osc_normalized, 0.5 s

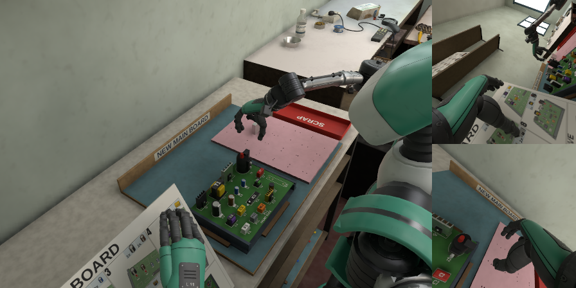R 538 -124 125, 5 -2 -100, 100 1 5, 56, tips 15 11 125, 23 82 125, 6 83 126, -10 41 65, -21 39 60. L 396 362 220, 74 -33 -59, -27 65 -71, 96, tips 15 12 123, 21 -106 124, 4 -106 125, -13 -107 122, -28 -104 102. Base. Camera 106 604 765, 48 -61 -63, -80 -60 -3

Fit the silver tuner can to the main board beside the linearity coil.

[0.222, -0.605, -0.054, 0.015, 0.000, 0.001, -0.16, 0.000, 0.000, 0.000, 0.000, 0.000, 0.000, 0.000, 0.000, 0.000, 0.000, 0.000, 0.000, 0.000, 0.000, 0.000, 0.000, 0.000, 0.000, 0.000, 0.000, 0.000, -1.00, 0.000, 0.000, 0.000, 0.000, 0.000, 0.000, 0.000, 0.000, 0.000, 0.000, 0.000, 0.000, 0.000, 0.000, 0.000, 0.000, 0.000, 0.000]
